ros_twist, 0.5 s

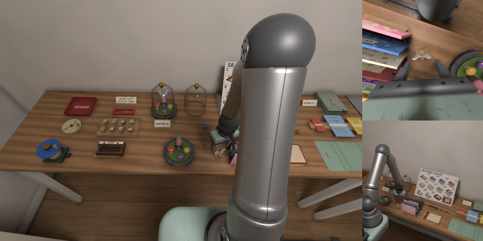R 405 -29 73, 0 0 -100, -34 94 0, 65. Base. Head 0 52. Camera 8 150 767, 62 0 -78, 0 -100 0

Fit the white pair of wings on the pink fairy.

twist: {linear: {x: -0.003, y: -0.006, z: -0.051}, angular: {x: 0.00, y: 0.00, z: 0.00}}
gripper: {position: 0.065}
cmd_vel: {linear: {x: 0.000, y: 0.000}, angular: {z: 0.000}}
head: {pan: 0.00, tilt: 0.00}
